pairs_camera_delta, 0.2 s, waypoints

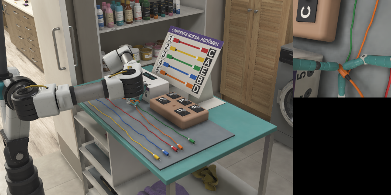R -34 42 1763, 45 76 46, -87 49 5, 12, tips 0 -14 165, 9 3 167, -12 6 166. Base. Camera 832, -4 -90 -44

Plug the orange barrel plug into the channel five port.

position x=+1 y=-24 z=-3 rotation rx=+2.7 ry=-3.0 rz=-9.5 grip=-12 thumb thumb_x=+0 thumb_y=+3 thumb_z=-1 index index_x=-8 index_y=-3 index_z=-4 middle middle_x=+8 middle_y=-3 middle_z=-4 | base forward=+0 left=+0 turn_left=+0.0
